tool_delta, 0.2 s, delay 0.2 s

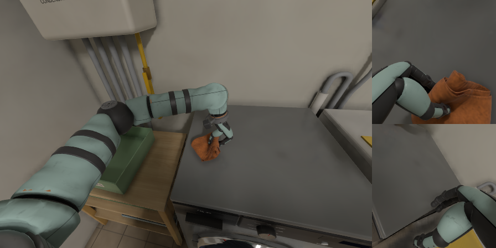R 503 324 91, 0 100 0, -20 0 98, 57, tips 13 4 105, 18 74 105, 3 74 105. L 81 411 367, -42 90 6, -90 -43 11, 14, tips 13 -16 105, 18 -42 105, 3 -43 106. Base. Head 24 28. Camera 1305, -5 63 77, 100 9 0

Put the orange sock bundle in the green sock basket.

R500500500500500500499t500500500i500500500m500500500 L500524468514500500486t501476494i498512495m501507496 B500500500
